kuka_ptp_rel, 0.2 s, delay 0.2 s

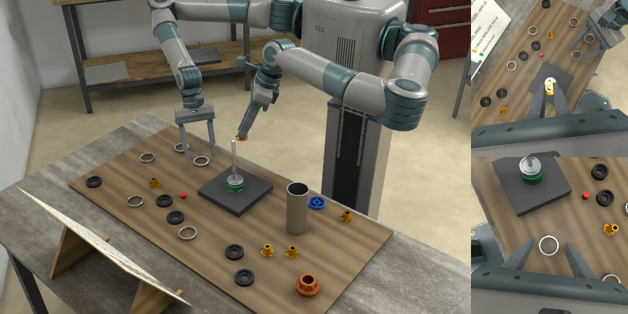R joints 100 61 -124 125 -107 44 14, 520 -255 945, 22 32 -92, 82 -57 0, 78. L joints 95 23 -83 117 -97 79 42, 548 -39 1141, 23 -31 -92, -80 -60 0, 18. Torso joints 788. Base. Camera 1461 748 1913, -60 -54 -58, -65 76 -4

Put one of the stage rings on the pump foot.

R: PTP_REL {A1 -0.62, A2 -0.13, A3 0.03, A4 -0.22, A5 -0.66, A6 -0.26, A7 0.25}
L: PTP_REL {A1 -0.67, A2 -0.31, A3 -0.43, A4 -0.41, A5 -0.86, A6 -0.41, A7 -0.12}
L: GRIP(9.1)
